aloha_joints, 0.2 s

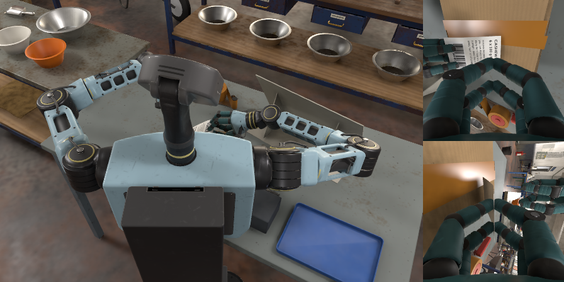R joints 48 66 -68 117 128 -31 -68, 438 -66 949, 19 91 -38, 8 37 93, 0, tips 19 -5 130, 19 6 131, -19 6 130, -19 -5 130. L joints 85 38 -81 99 103 -78 -42, 462 44 985, -8 -40 -91, 19 89 -41, 0, tips 18 4 130, 19 -5 131, -19 -5 130, -19 4 131. Torso joints 682. Base. Camera -463 -81 1839, 68 2 -73, 1 -100 -1
[1.485, 0.662, -1.414, 1.723, 1.799, -1.364, -0.738, 0.00, 0.018, 0.004, 0.130, 0.019, -0.005, 0.131, -0.019, -0.005, 0.130, -0.019, 0.004, 0.131, 0.831, 1.146, -1.186, 2.033, 2.226, -0.549, -1.184, 0.00, 0.019, -0.005, 0.130, 0.019, 0.006, 0.131, -0.019, 0.006, 0.130, -0.019, -0.005, 0.130, 0.682, 0.000, 0.000, 0.000]

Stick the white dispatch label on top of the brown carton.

[1.427, 0.644, -1.452, 1.722, 1.768, -1.274, -0.748, 0.00, 0.018, -0.018, 0.116, 0.019, 0.027, 0.107, -0.019, 0.027, 0.107, -0.019, -0.029, 0.106, 0.985, 1.101, -1.339, 2.034, 2.010, -0.543, -0.945, 0.00, 0.019, 0.002, 0.128, 0.019, -0.012, 0.121, -0.019, -0.011, 0.121, -0.019, 0.007, 0.125, 0.683, 0.000, 0.000, 0.000]
